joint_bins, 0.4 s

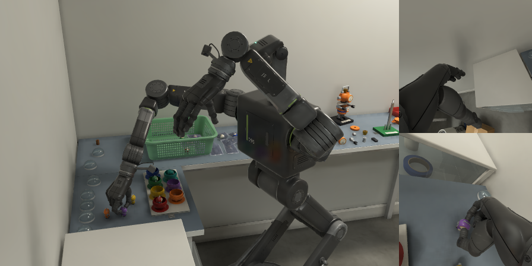R joints 100 45 -126 92 -109 25 -145, 557 -212 20, 0 0 -100, 88 47 0, 7, tips 18 31 106, 18 62 108, 7 44 68, -10 40 60, -21 40 55. L joints 129 37 -73 81 86 -105 44, 484 198 516, 0 0 -100, -100 0 0, 96, tips 15 12 123, 21 -106 124, 4 -106 125, -13 -107 122, -28 -104 102. Torso joints 272. Base. Camera 1013 1034 952, -49 -76 -42, -84 54 0

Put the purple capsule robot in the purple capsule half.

136 133 129 136 134 134 124 11 128 128 128 128 128 128 128 129 127 128 129 128 128 129 127 128 128 128 128 128 128 128 255 128 128 128 128 128 128 128 128 128 128 128 128 128 128 128 128 128 128 128
